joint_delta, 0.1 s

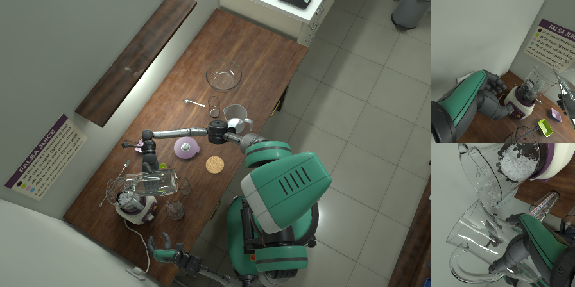R joints 58 38 -33 66 132 -89 86, 553 -148 364, -25 84 47, 18 52 -83, 96, tips 13 -14 122, 21 101 123, 3 104 124, -12 107 121, -28 106 101. L joints 24 16 -10 127 30 -74 68, 528 78 303, 29 -79 -54, -94 -34 0, 38, tips 15 -20 124, 21 -73 126, 4 -74 126, -13 -74 122, -28 -76 110. Torso joints 267. Base. Camera 237 266 1794, 1 -37 -93, -100 6 -4

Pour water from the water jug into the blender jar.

R505503497507505501534491t505570492i499449494m502461496r500489502l500498501 L498501501503500500500500t500500500r500500500l500500500 B500500500
